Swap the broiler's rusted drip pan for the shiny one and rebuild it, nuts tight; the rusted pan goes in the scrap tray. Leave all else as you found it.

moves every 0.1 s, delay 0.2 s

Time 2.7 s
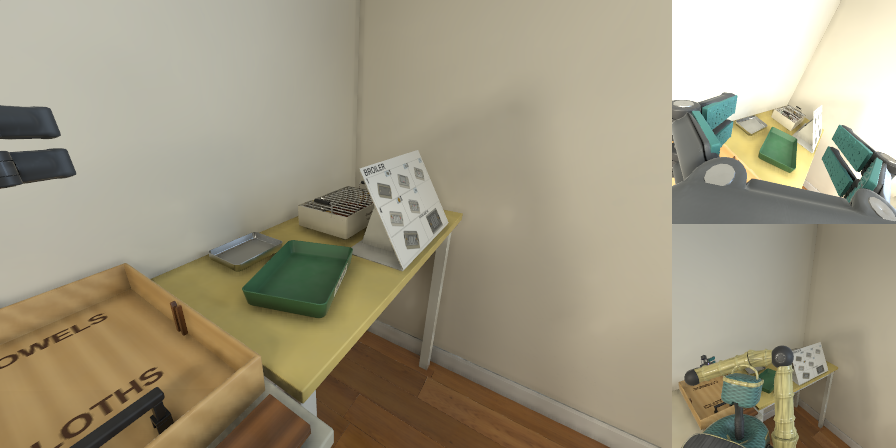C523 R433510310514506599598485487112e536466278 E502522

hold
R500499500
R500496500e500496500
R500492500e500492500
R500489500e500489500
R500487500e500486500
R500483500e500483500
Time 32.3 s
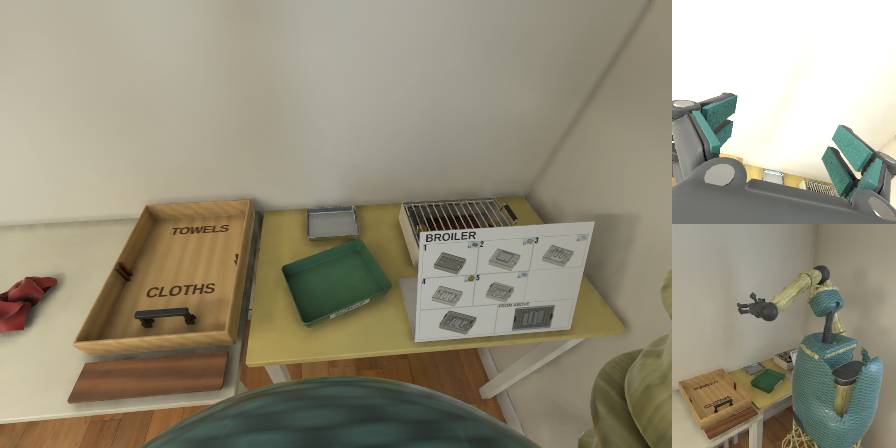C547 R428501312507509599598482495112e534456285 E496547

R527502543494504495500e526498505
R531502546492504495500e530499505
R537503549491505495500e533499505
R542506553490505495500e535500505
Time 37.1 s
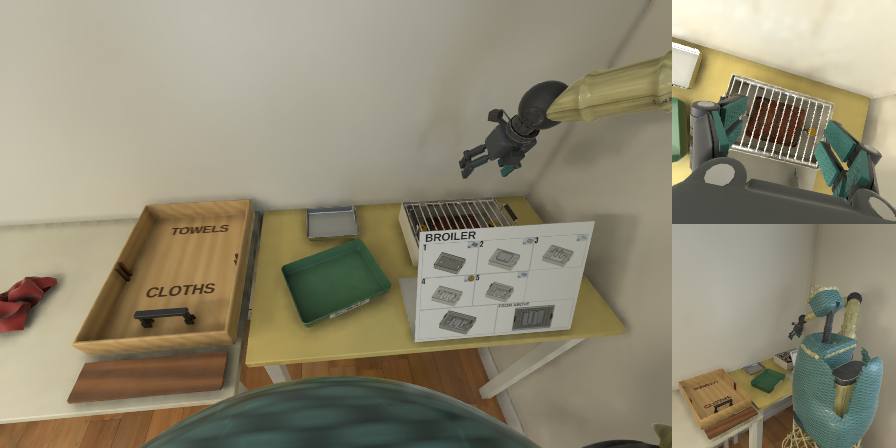C547 R601619409497592540600500508093e649502294 E496547

R500550499
R500546499
R500536499
R499525499
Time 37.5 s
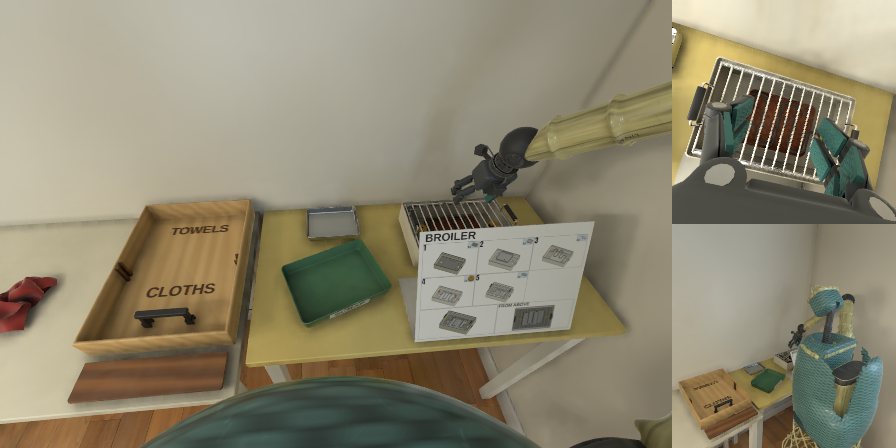C547 R601639409497592540600500508083e645507306 E496547

R499512499
R499503499501500499497
hold
R499499500500500500500
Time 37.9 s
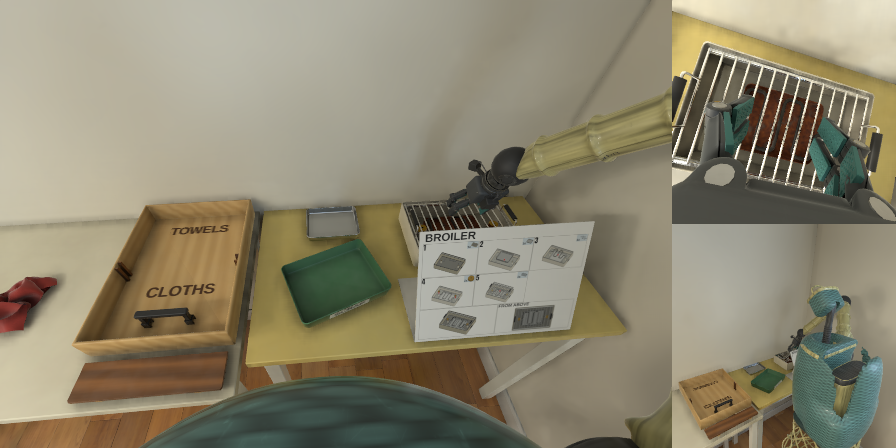C547 R601651409496592540600500508083e643511313 E496547

hold
R500500500
hold
hold
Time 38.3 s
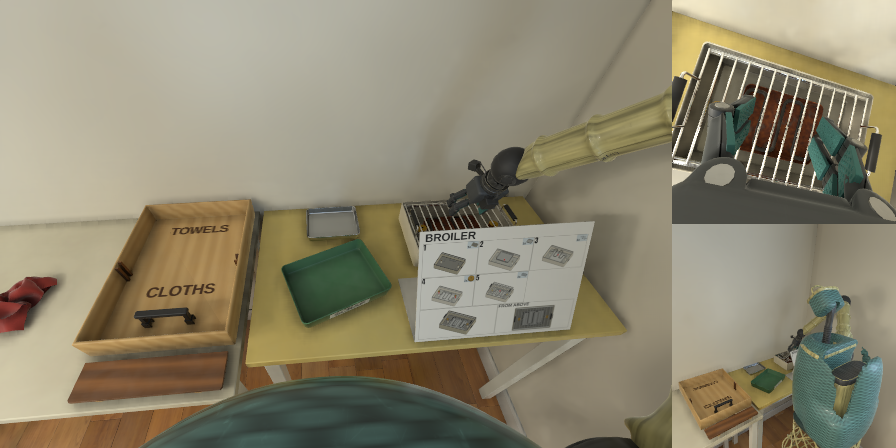C547 R600651409497591541600500508080e643511313 E496547

hold
R500512502
R500524505
R500527507
R500521508
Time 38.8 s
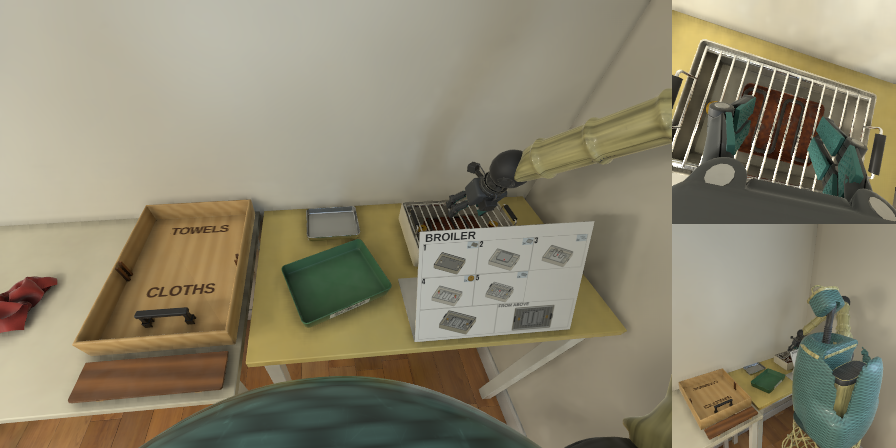C547 R601654410497591540600500508080e643512315 E496547

R500516506
R499513505
R499508503
hold
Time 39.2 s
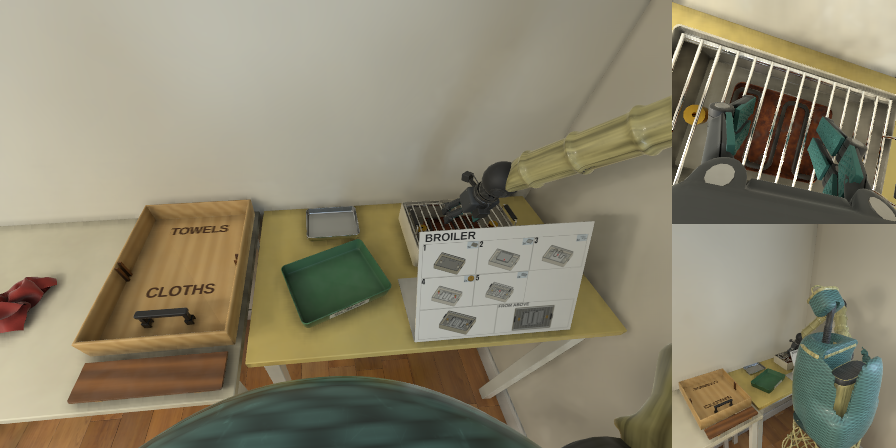C547 R601664412497591540600500508080e641519321 E496547

hold
hold
R499499500500500500460
R499499500500500500460
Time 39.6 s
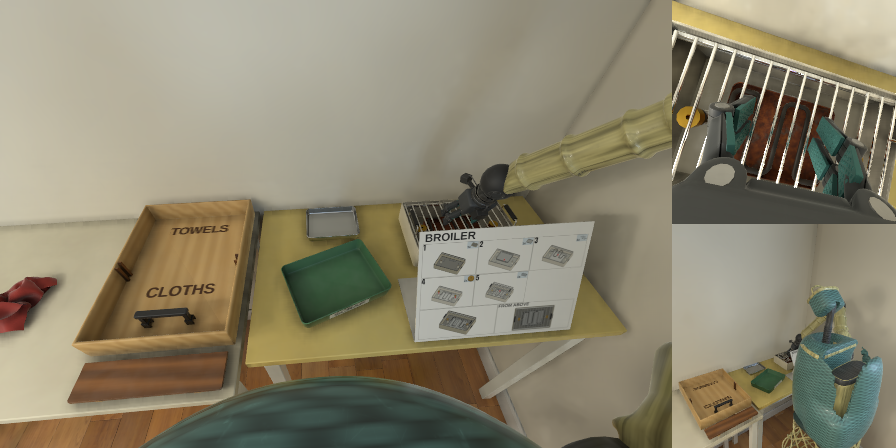C547 R601665413497591540600500508080e641521322 E496547

R499499500500500500460
R500499500500500500490
R499499500500500500490
R499499499500500500490
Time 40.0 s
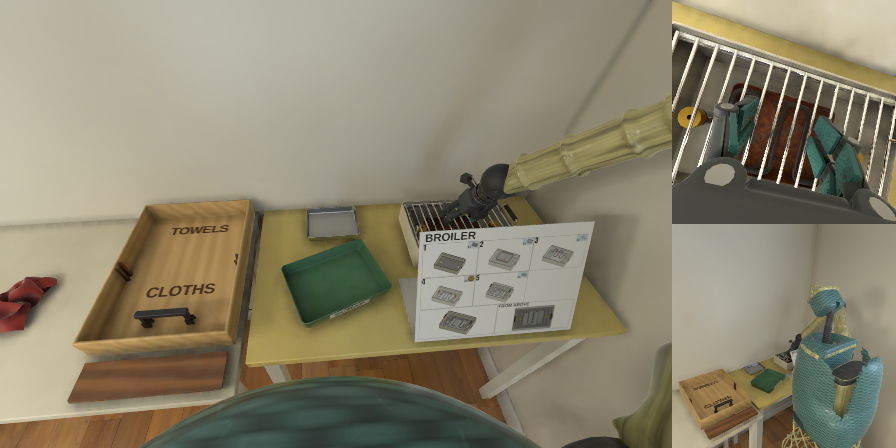C547 R601665413497591540600500508074e641521322 E496547

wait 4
R499487500
R496475500500499500500
R481473497499496499500
R464479494498493499500
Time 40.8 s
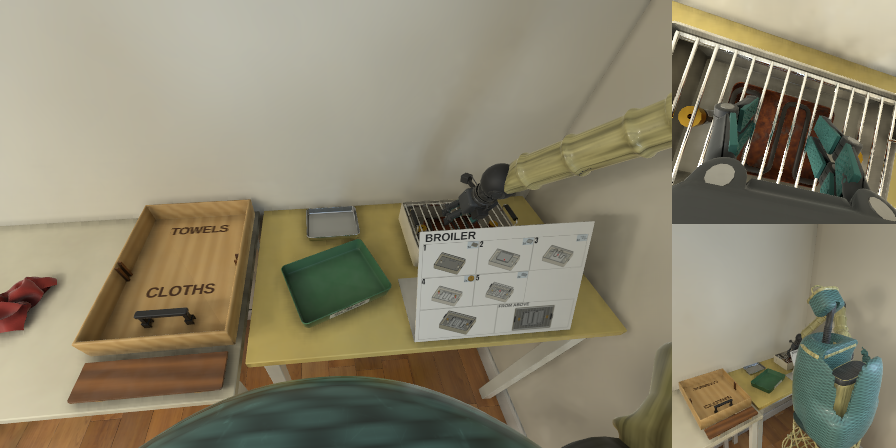C547 R601664413497591540600500508074e641519321 E496547

R451488495498491499500
R446495495498490499500
R446499493498490499500
R446498492498490499500
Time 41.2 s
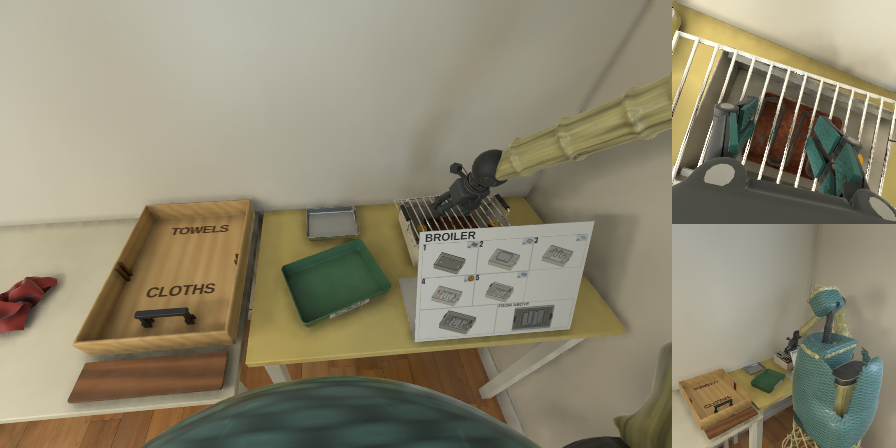C547 R588655412494592538599499517074e635513322 E496547

R445497492498490499500
R445497493498489500500
R445499493498489500500
R446498493498490500500e468498517
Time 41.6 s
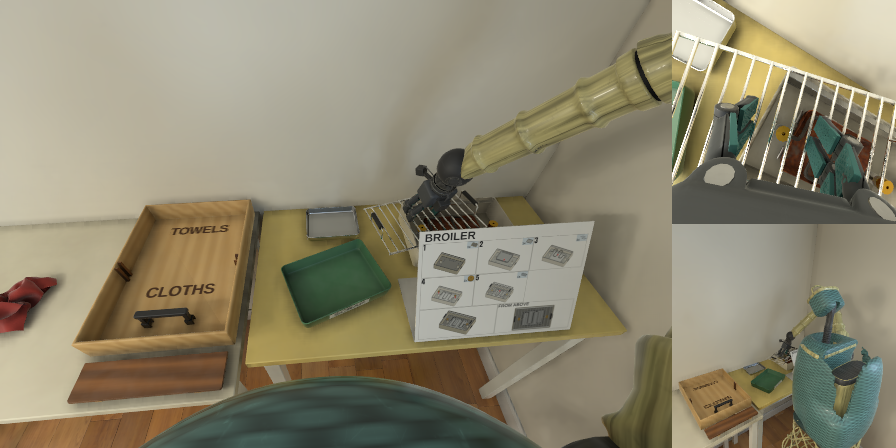C547 R564655409491593535595498531074e622510330 E496547

R445498493499490500500e467497516
R445498493499489500500e469501516
R446498493499489500500
R446498493499489500500
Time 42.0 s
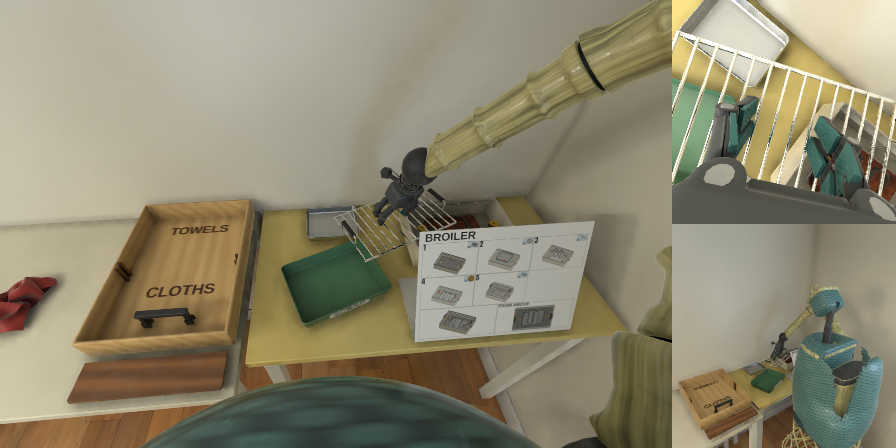C547 R541655406486594531589498546074e609509338 E496547

R446498493499490500500
R446497493499490501500
R446498493499489501500
R446498493499489501500
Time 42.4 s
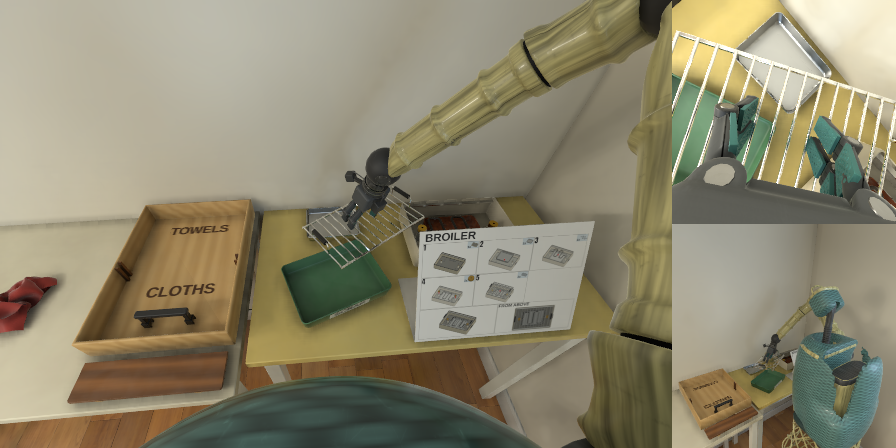C547 R517655403482595527580498560074e595510345 E496547

R446498493499490501500
R446498494500490501500e470510512
R446498493500489501500e469510511
R446497493500489501500
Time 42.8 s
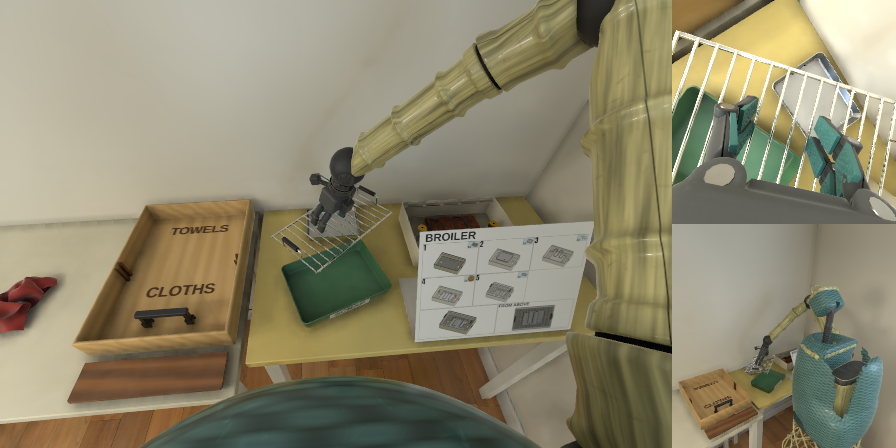C547 R494655400478595522570500572074e584515351 E496547

R446498493500490501500
R447498494500490501500
R446499493500490501500
R447498493500490502500
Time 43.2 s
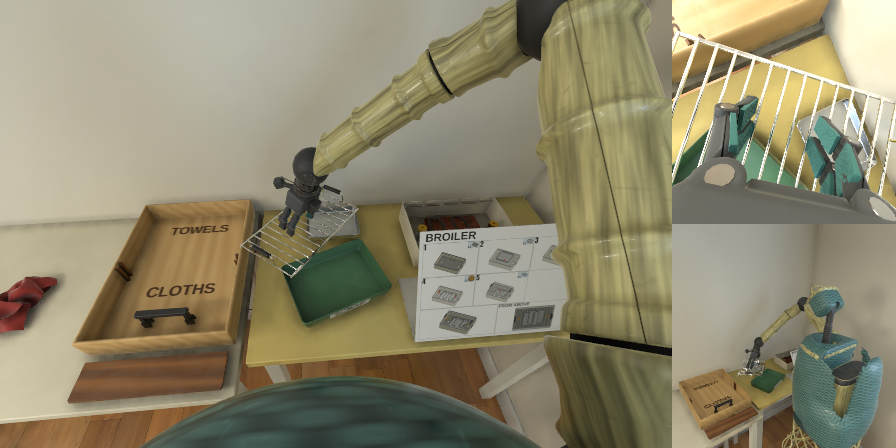C547 R471654397474595518557500582074e570520356 E496547

R446498493500490502500
R447498494500489502500e469519507
R446498493501489502500e466519506
R446498493501490502500e467520505
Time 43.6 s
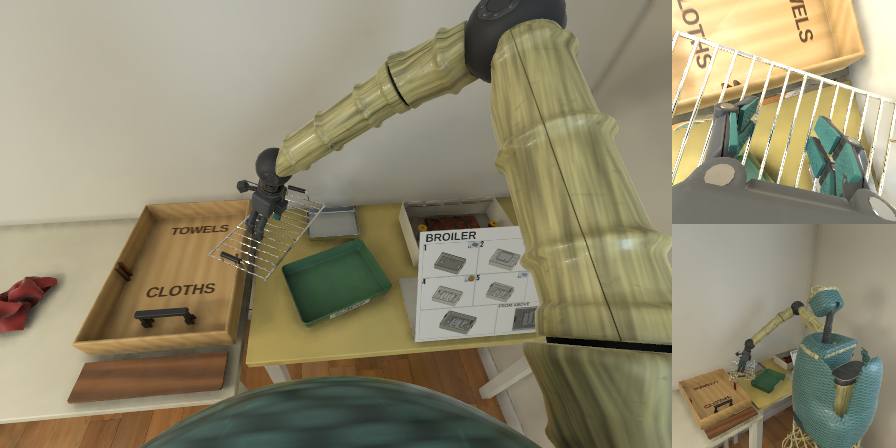C547 R448654395470594513544502590074e558529360 E496547

R446498493501490502500
R447498494501490502500
R447498494501490502500
R446499493501490503500
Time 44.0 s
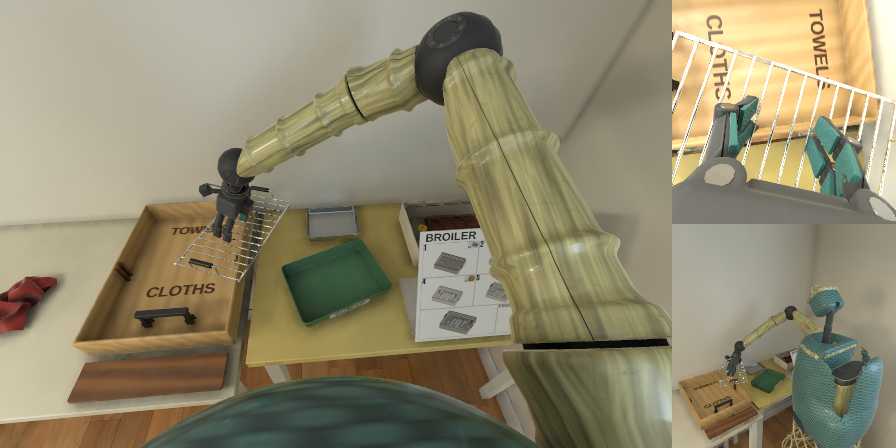C547 R424654392466594508528502596074e544538362 E496547

R447501493501490503500
R448506494502491503500e461525496
R455519495502492502500
R463532495502494502500
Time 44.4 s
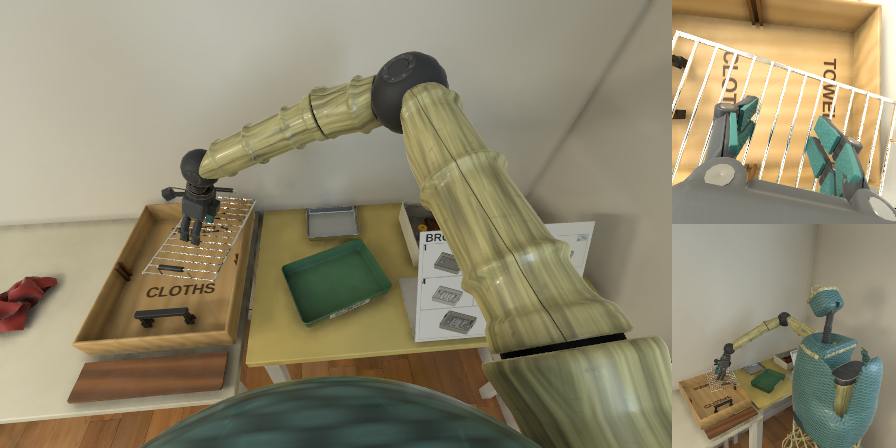C547 R401654389462592503513502599074e529551363 E496547

R478541497501496502500
R491543499
R499536500
R502525500
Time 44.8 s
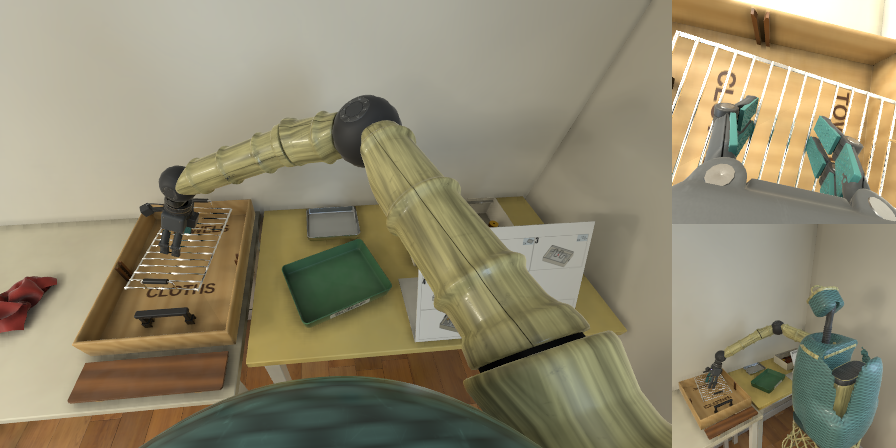C547 R385667387460592501503500600074e516566361 E496547

R502512500
hold
hold
hold
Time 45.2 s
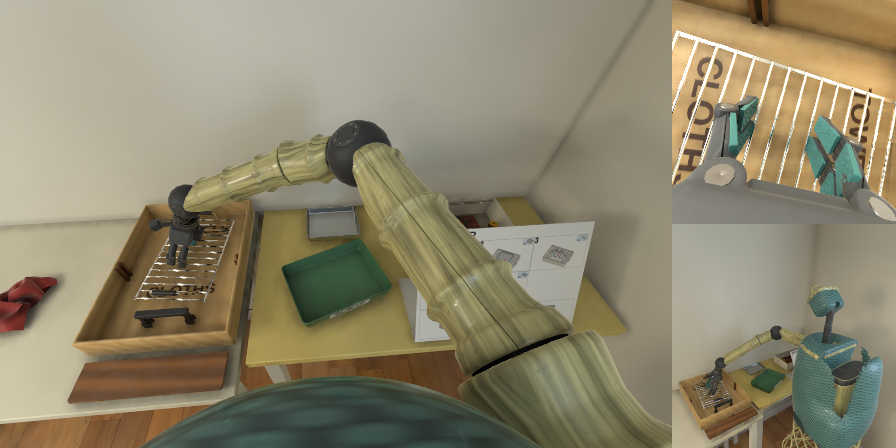C547 R384679387459591501503500600074e513574361 E496547

hold
hold
hold
R501498500
R502498500
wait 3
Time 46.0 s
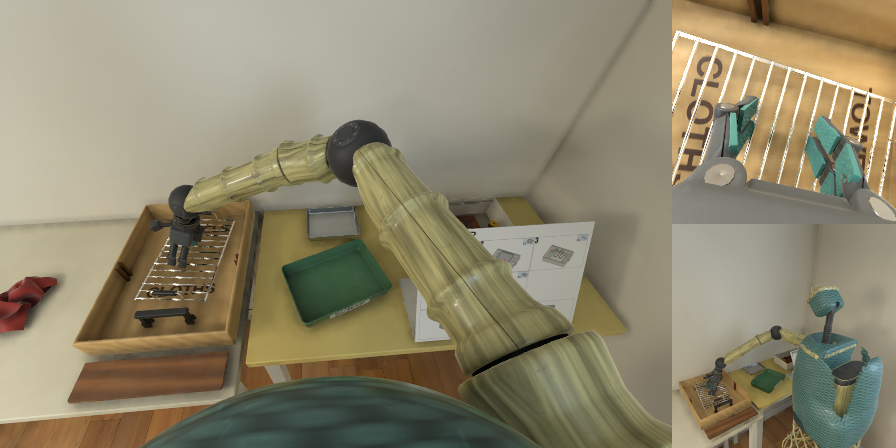C547 R385679387459591501503500600074e514574361 E496547

R499504499500500499500
R499509499
R500511499e496504499
R501508500
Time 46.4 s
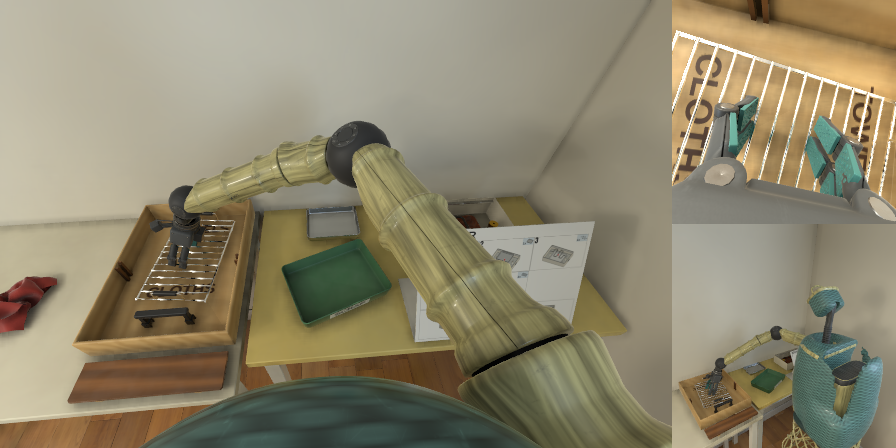C547 R384680387460592501503500600074e513575361 E496547

R501503500
R501502500500500500510
R500502500499500500506
hold
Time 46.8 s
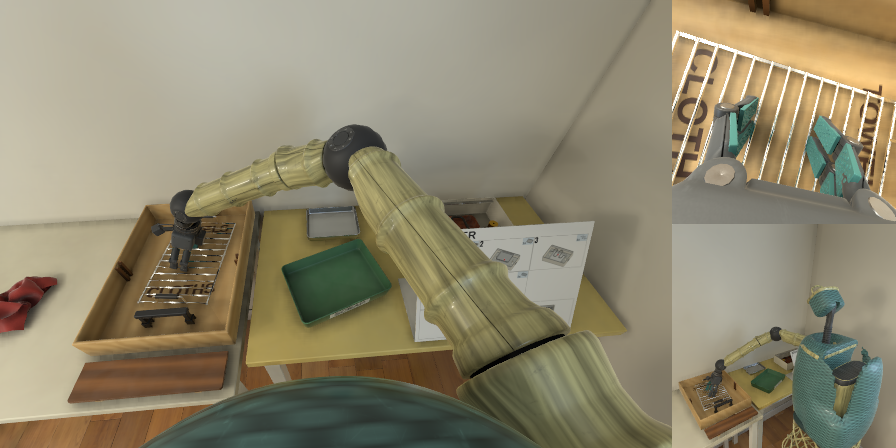C547 R384683387460592501503500600075e512576360 E496547

hold
R500501499500500500500
hold
hold
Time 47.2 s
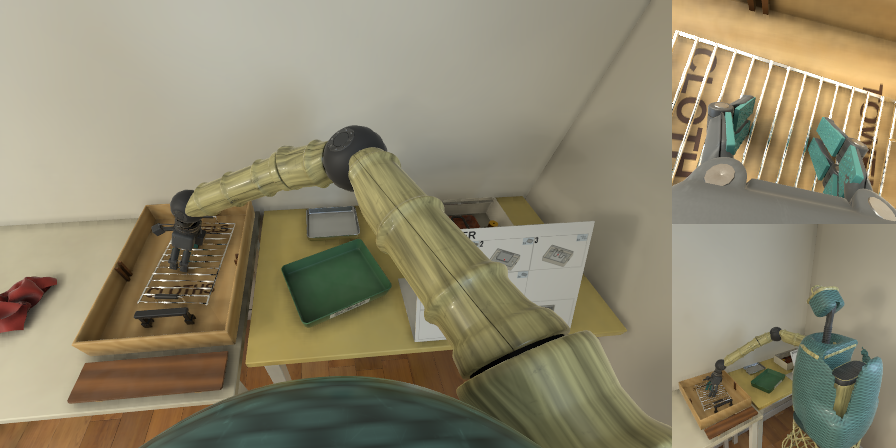C547 R384683387460592501503500600080e512576360 E496547

R501487499
R502471500
R505457501499502500500
R510451500498504499500
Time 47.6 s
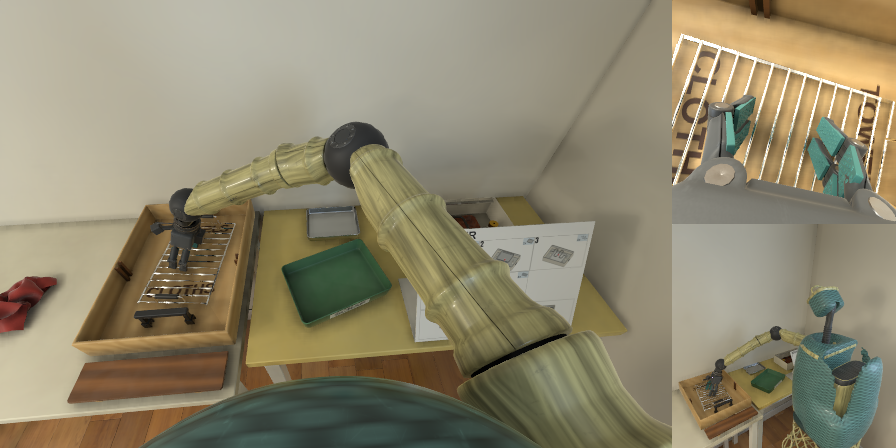C547 R385680387460592501503500600080e512575360 E496547

R521454502496509499500e522459503
R534463504493515498497e529458503
R545477505490521497500
R551489505489525497496
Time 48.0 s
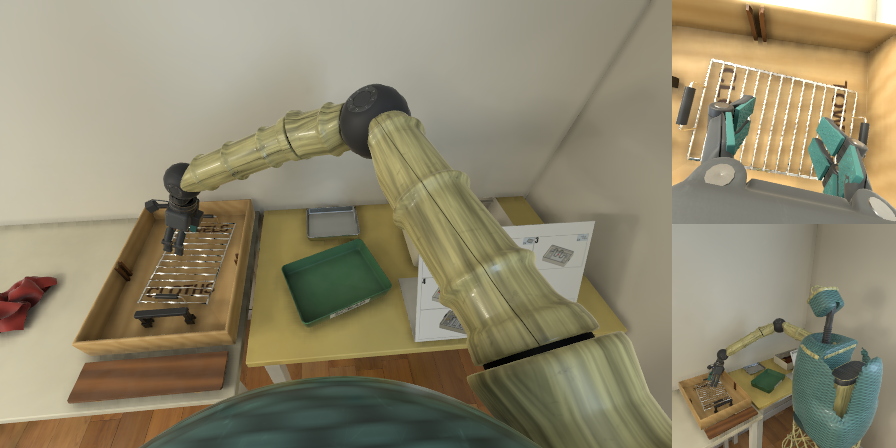C547 R392661388461592502513504599080e519559362 E496547

R553497505489527497500
R554500506489528496500
R554502506489528496497e530477499
R554502506489528496495e528476497
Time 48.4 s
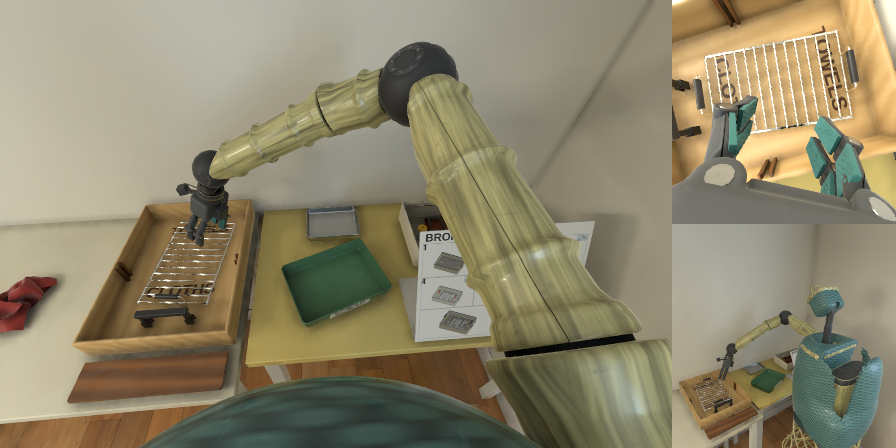C547 R413656390465594502549517586075e534546363 E496547

R554501506490528496500
R554501505490528496500
R554502505491528496500
R554502506491529496496
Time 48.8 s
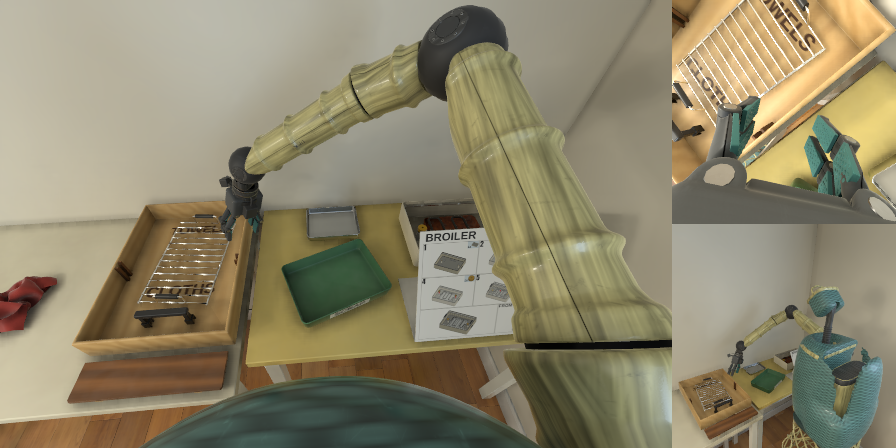C547 R436657392470595501580525555070e546535362 E496547

R554502506492529496500e521478492
R554501506492528496500e519477491
R554501506492528496500e519478490
R553501505493529496496e518482491
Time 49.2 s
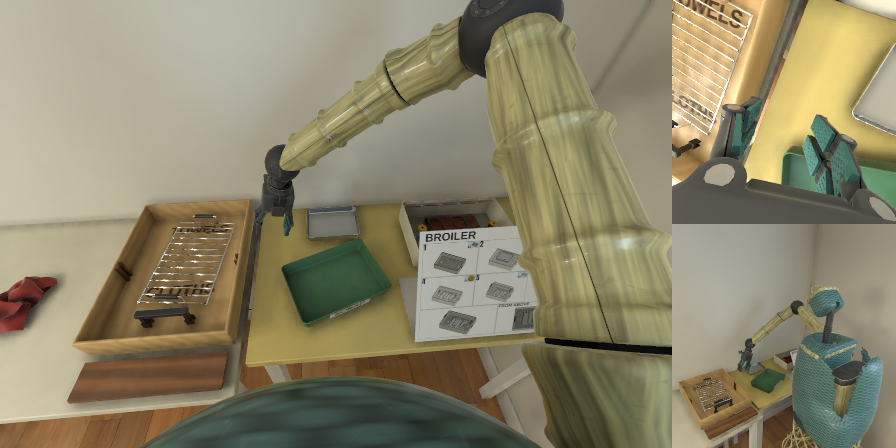C547 R459658395475597501596525513066e558526359 E496547

R553502506494529496500e518482490
R553501506494528496500e516483490
R553501505494528496500
R553501505494529495495
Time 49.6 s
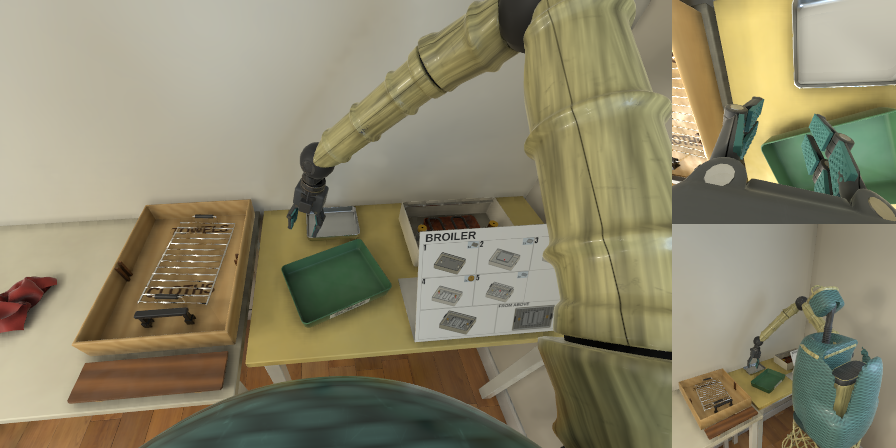C547 R482658397479598501593520470062e566517355 E496547

R553501506495529495500
R553501506495529496500
R553501506496529496500
R554502505496529496496
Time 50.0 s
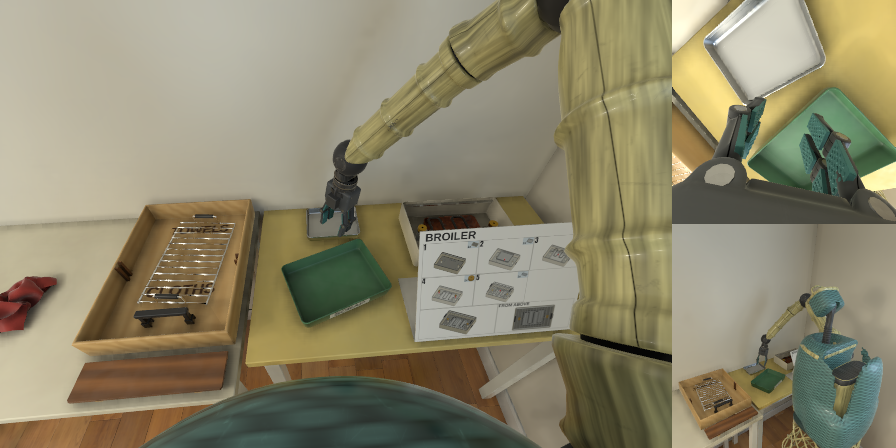C547 R506659400485599501572511432057e573511350 E496547

R553501506496529496500e520494493
R553501506497529496500e524498494
R553502505497529496500e519496493
R553501505498529496496e520498493
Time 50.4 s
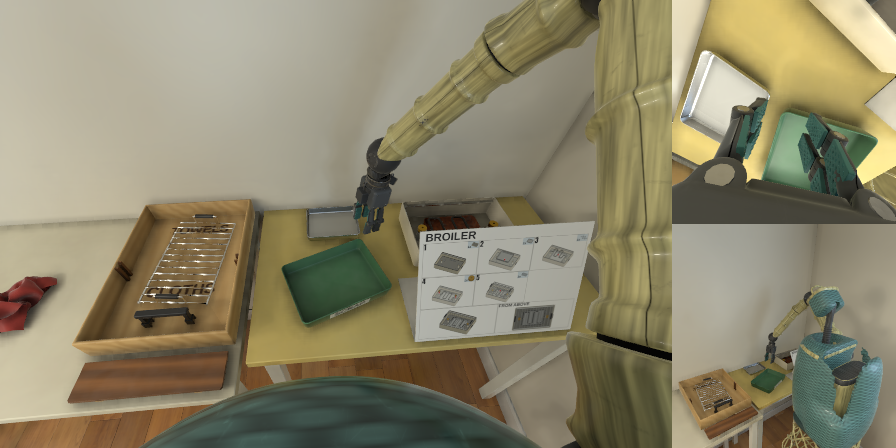C547 R529659402490599500536504407053e581507347 E496547

R552500506498529495500e518497493
R552501505498529495500e513497494
R550502505499528496500e516499494
R546501505500525497497e515500495
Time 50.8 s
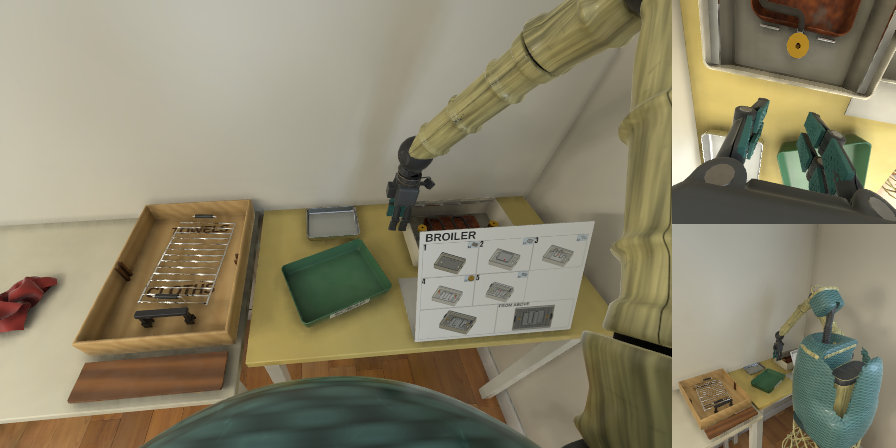C547 R552660405495600500493500400049e591506344 E496547

R536500504500519497500e507499497
R525500503500514497500e501498498
R512500501500507498500e498499500
hold
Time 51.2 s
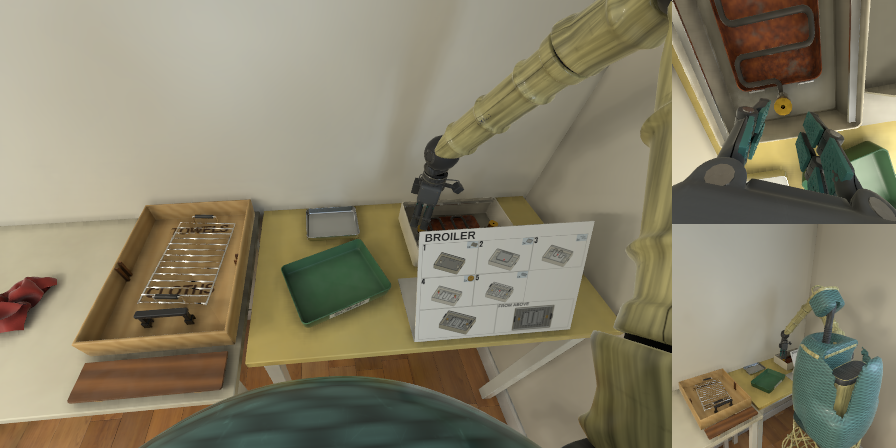C547 R570661407499600500460500408046e596506341 E496547

hold
hold
hold
hold
R499499500
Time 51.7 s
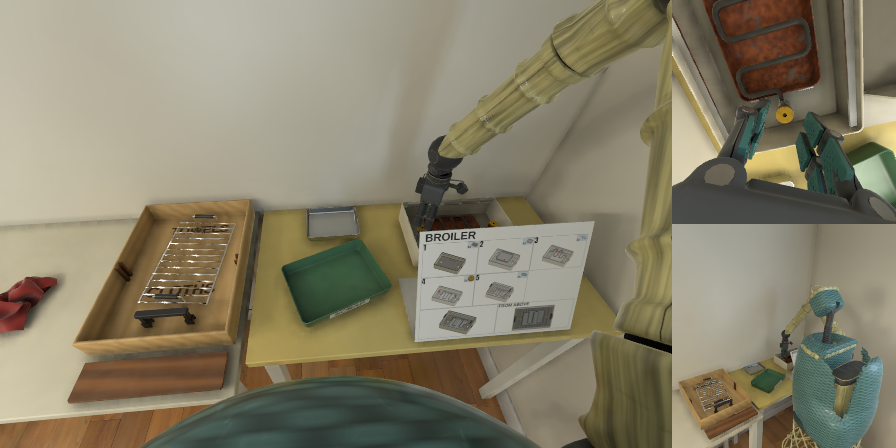C547 R572661407500600500456500410046e596505341 E496547

R498499500
hold
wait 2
R500509499499501500490
R500518499499501500488
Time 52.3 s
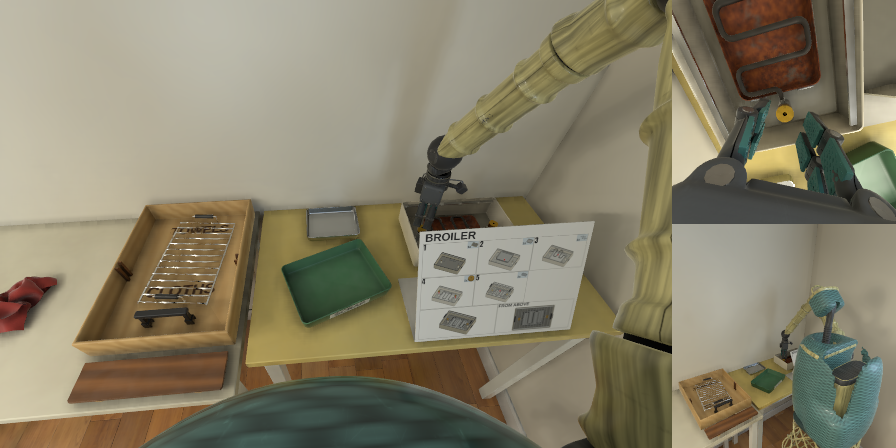C547 R571661407500600500456500410046e596505341 E496547

R500520499
R500516500
R500513499
R499511499
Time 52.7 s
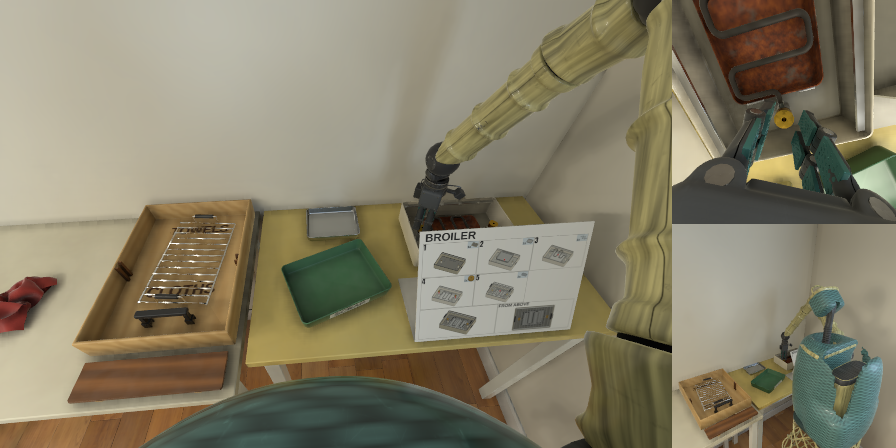C547 R572667406500600499456499410034e595509344 E496547

R499507499
hold
hold
R500499500500499500466
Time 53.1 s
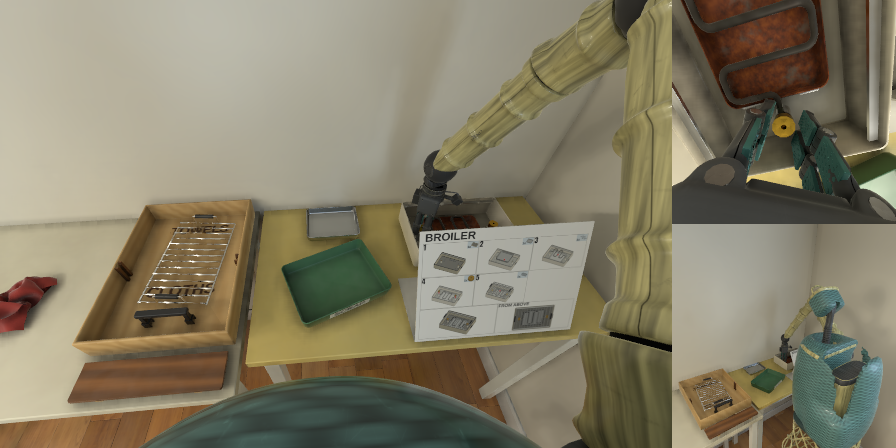C547 R571671406500600499456499410034e595513346 E496547

hold
R500500500
hold
hold
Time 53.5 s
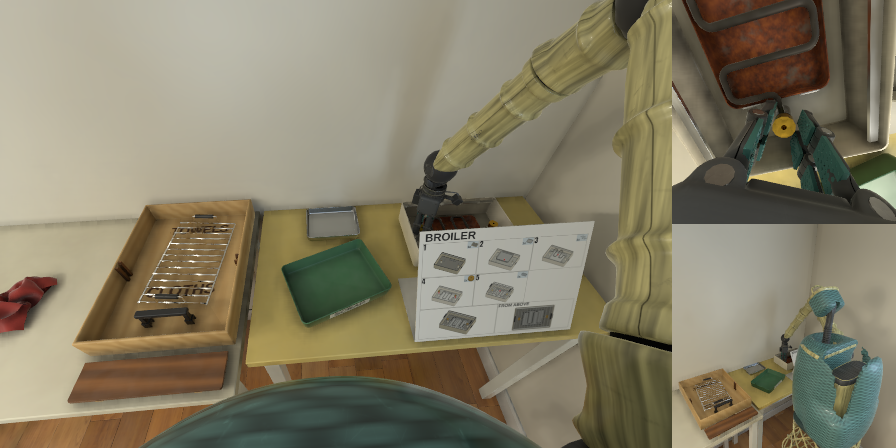C547 R572671407500600499456499410025e595513346 E496547

hold
R500500499500483501500
R500500499500465501500
R500500499500455501500
R500500499500451501500e530513494
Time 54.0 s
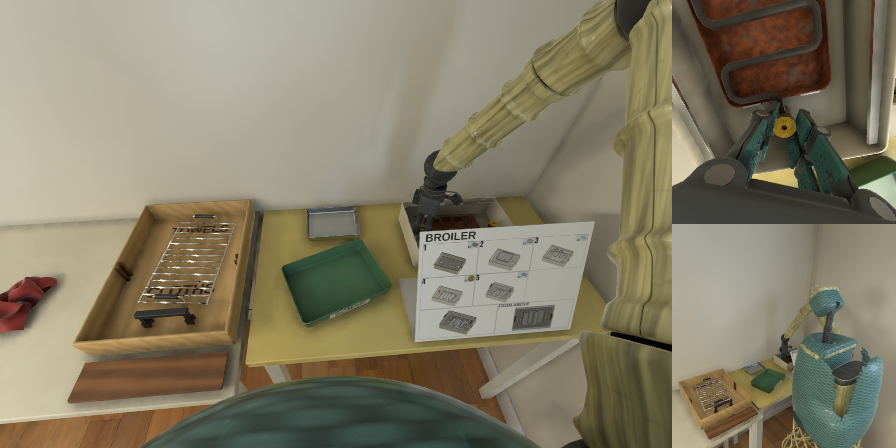C547 R572671407500600499465499406024e597513346 E496547

R500500500500449501500
R500500500500449501500
R500500500500448501500
R500500500500448501500
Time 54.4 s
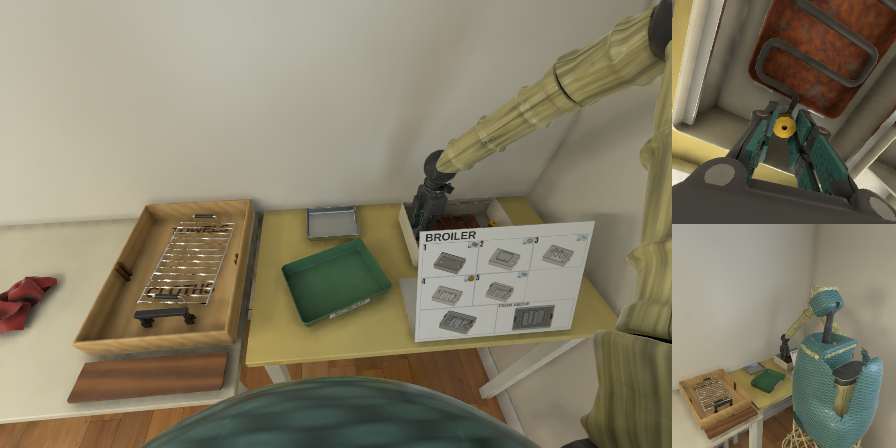C547 R572671406501600500535499406024e609518344 E496547

R500500500499449501500
R499500500499449501500e523518495
R499500501500448501500
R499500501500448501500
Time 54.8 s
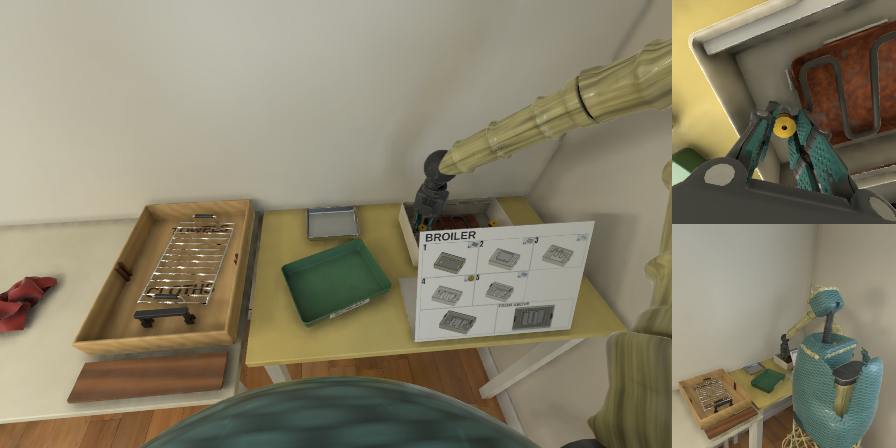C547 R572671406501600500591499458024e621526341 E496547

R499500501500448502500
R499500500500448502500e515514495
R499500500500448501500
R499500500500449501500
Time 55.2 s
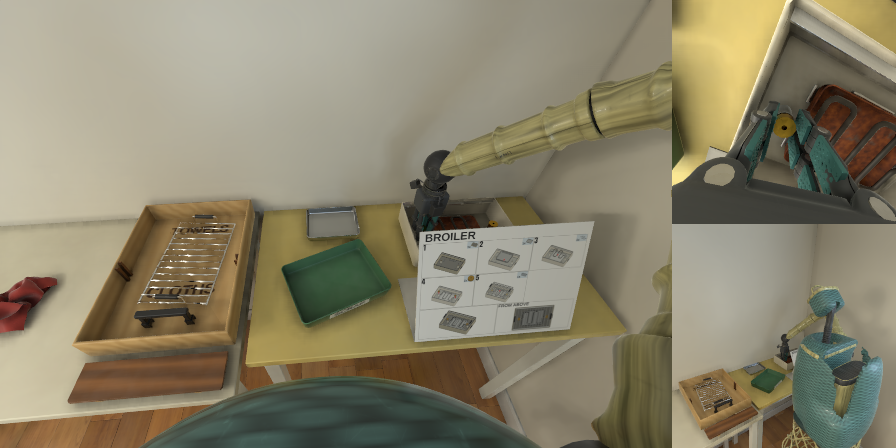C547 R572671406501600500594499533024e629533339 E496547

R498500500500449501500
R498500500499448501500
R498500500499448502500
R498500500499448502500
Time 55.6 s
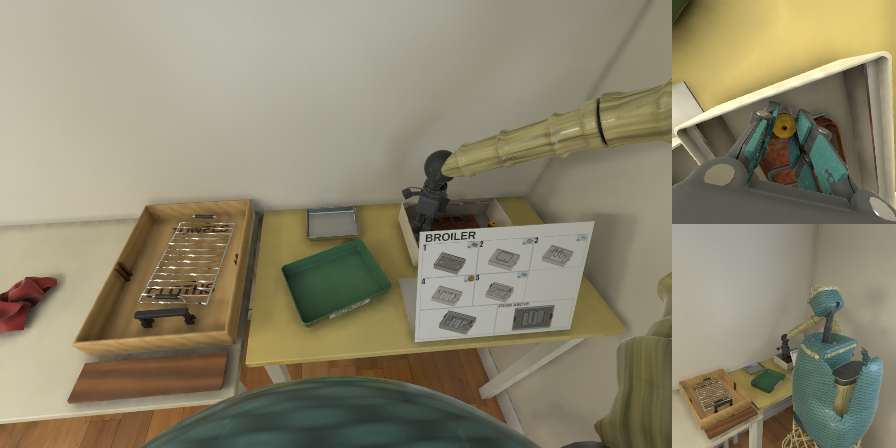C547 R572671407501600500545499590024e634538337 E496547

R498500500499448501500
R498500499499448501500
R498500499499448501500
R498500499499448501500
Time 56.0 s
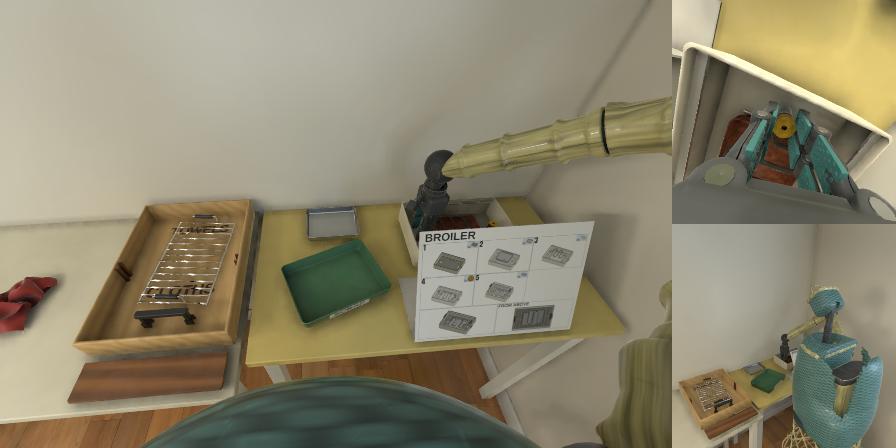C547 R572671407501600500469500595024e638543336 E496547

R498500499499448501500
R499500499499450501500
R499500499499453501500
R499500499499459501500
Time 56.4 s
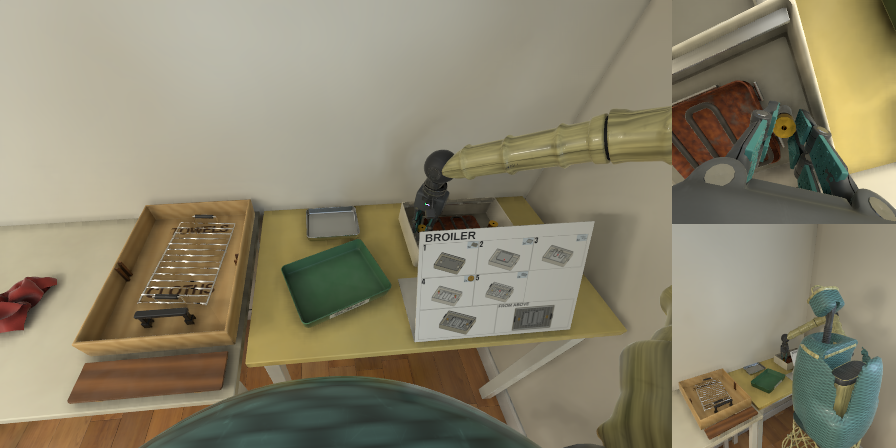C547 R572671407501600500411500545024e641547334 E496547

R499500499499475501500
hold
hold
hold
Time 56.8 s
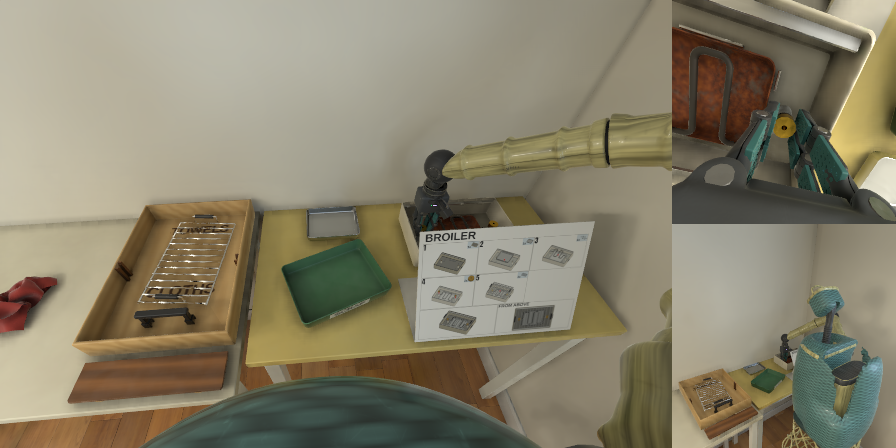C547 R572671407501600500400501493024e642549334 E496547

R499500499500518500510
R499500499500537500509e494490502
R499500499500547500500e485478506
R499500499500551500500
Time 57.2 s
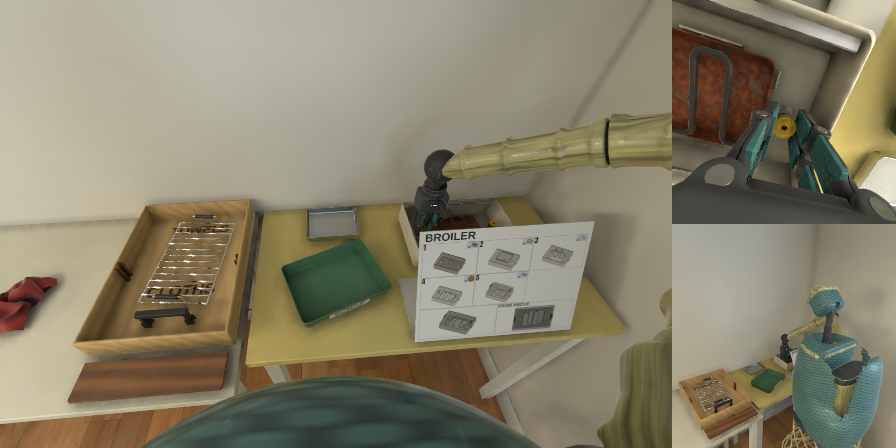C547 R572671407501600500400501500024e642549334 E496547

R499500499500553500500e489485504
R499500499500553500500
R500499500500553499500
R499499500499552499500
